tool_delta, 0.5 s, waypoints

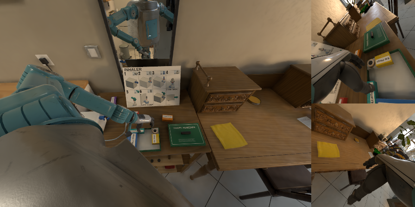R 547 345 -25, 0 100 0, 67 0 74, 96, tips 15 -12 123, 21 106 124, 4 106 125. L -60 569 318, 0 100 0, -87 0 -49, 67, tips 15 -6 124, 21 -87 126, 4 -88 126. Base. Head 42 48. Camera 635, 0 74 68, 100 0 0

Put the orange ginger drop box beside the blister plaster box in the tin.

R500500500 L486406499500500434501t500500500i500500500m500500500 B500500500
